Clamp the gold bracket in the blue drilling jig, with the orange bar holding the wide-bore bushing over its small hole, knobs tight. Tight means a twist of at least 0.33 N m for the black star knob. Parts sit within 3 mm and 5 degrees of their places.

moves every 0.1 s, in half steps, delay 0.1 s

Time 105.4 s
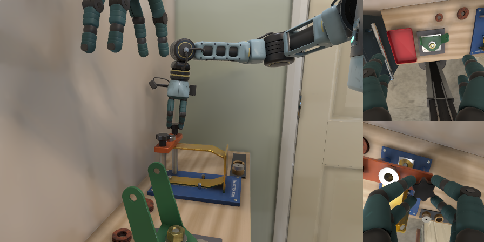C512 R495542451491600500496499600020t518482631i519518631m481518631r481482631e577486463 L483492344500600500535500594112t519566631i519434631m481434631r481566631e496449270

R501500498t500499500i500501500m500495500r500505500
Ri500501500m500495500r500502500
Rm500494500r500499500
R501500498500522500500m500493500
R503500497499562502500m500493499
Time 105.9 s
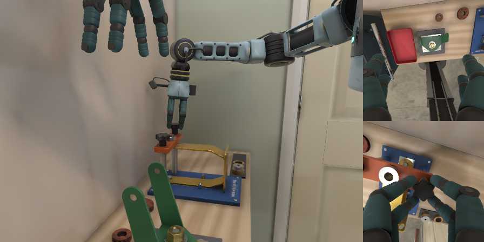C512 R495542451491600500499500600020t518482631i519518631m481513632r481484631e576486463 L483492344500600500535500594112t519566631i519434631m481434631r481566631e496449270

R501500496499598502500t500503499i500496499m500495498r500504499
R501498496497618500500t500507497i500490496m500490495r500511496
R501498496497622500500t500511496i500484494m500485492r500516493
R500498497497624500500t500511496i500484493m500483491r500516493
R500498497499622502500t500509497i500485494m500484492
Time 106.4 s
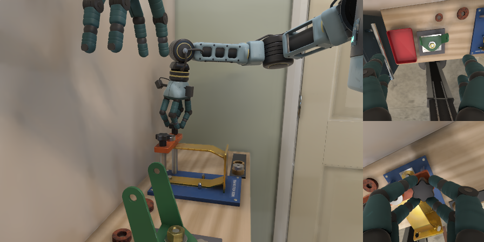C512 R495543451493600505574501567013t519485630i519515630m481511631r481487630e575488462 L483492344500600500535500594112t519566631i519434631m481434631r481566631e496449270

R500496497499622502500
R498496499499622502500
R498496499497624500500
R500496500497624500500
R500496500497624500500
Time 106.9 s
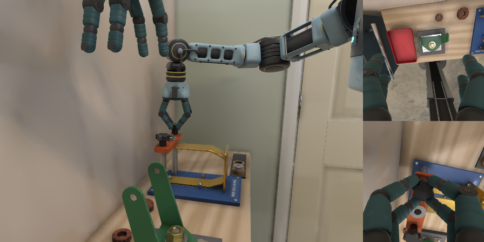C512 R495543451500600507598502478013t519485630i519514630m481510631r481488630e571490460 L483492344500600500535500594112t519566631i519434631m481434631r481566631e496449270

R500496500499624502500
R502496501497624503500
R502496501497622503500
R502496501496622502500
R502496501497624500500
